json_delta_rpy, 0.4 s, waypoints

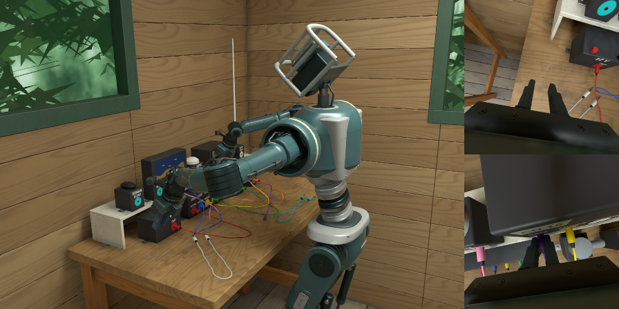R 639 -236 986, 48 1 -88, 1 -100 0, 12. L 436 401 978, 50 0 -87, 1 -100 1, 27. Base. Camera -493 1345 1559, 53 -80 -26, -84 -55 -3

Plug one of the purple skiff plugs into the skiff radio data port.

{"right": {"position": {"x": 0.7, "y": -0.2, "z": -0.1}, "rotation": {"roll": 0.5, "pitch": -1.2, "yaw": 0.0}, "grip": 0.23}, "left": {"position": {"x": 1.3, "y": 0.0, "z": -0.9}, "rotation": {"roll": 0.0, "pitch": 0.1, "yaw": 0.0}}, "base": {"forward": 0.2, "left": 0.0, "turn_left": 0.0}}
